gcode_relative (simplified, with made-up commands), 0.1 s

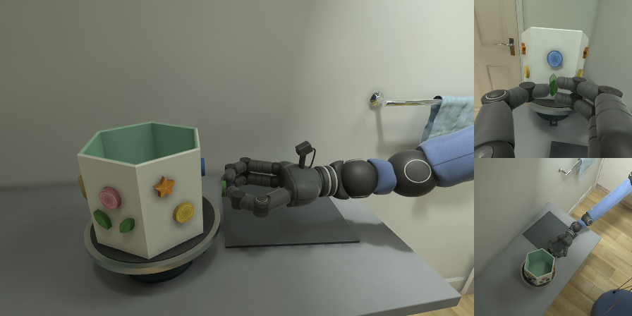R 719 -91 148, 38 92 0, 92 -38 0, 7, tips 0 -16 158, 15 13 160, -15 14 160. Camera 346 129 408, 76 -50 -42, -54 -84 2

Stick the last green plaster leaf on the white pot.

G91 G1 X3.4 Y7.4 Z-1.0 A-0.1 B-0.4 C0.0 S0.0
